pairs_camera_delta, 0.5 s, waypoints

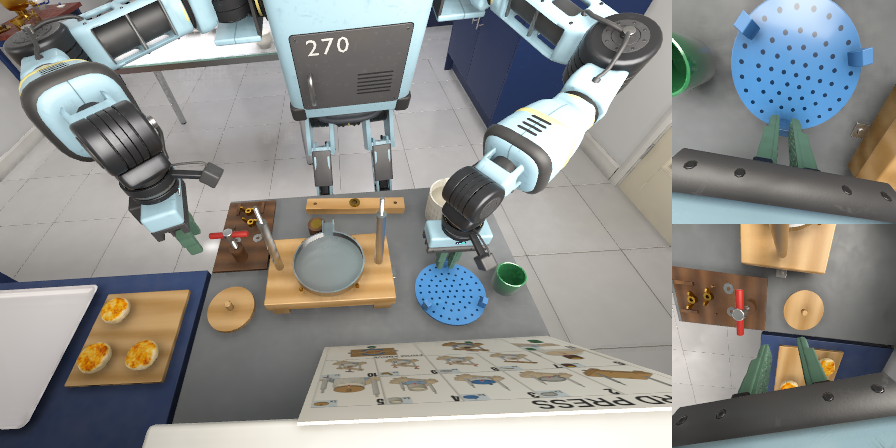R -250 25 534, 7 62 78, 36 71 -60, 33. L 235 82 654, 7 62 78, -100 6 4, 13. Base. Camera 1340, -8 -63 -77

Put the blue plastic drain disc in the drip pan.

R: position x=+0 y=-1 z=+0 | L: position x=-78 y=-94 z=-162 rotation rx=-0.2 ry=+0.0 rz=+0.0 grip=-13 | base forward=+0 left=+0 turn_left=+0.0
